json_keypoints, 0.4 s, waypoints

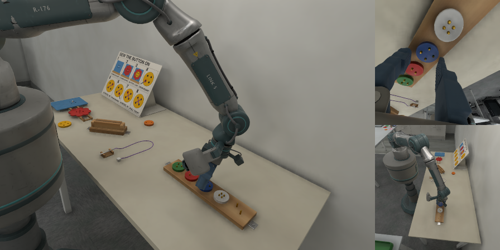R 368 -486 46, -15 20 -97, -98 -18 11, 56. Base. Camera -160 -710 552, 77 44 -46, 53 -84 9
{"arm": {"points": [385.6, -510.1, 162.6, 405.4, -478.7, 42.2, 330.6, -492.4, 50.7]}, "base": [0.0, 0.0, 0.000]}

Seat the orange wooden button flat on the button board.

{"arm": {"points": [422.1, -445.8, 196.3, 444.1, -415.6, 74.9, 363.7, -436.3, 83.8]}, "base": [0.0, -0.2, 0.000]}
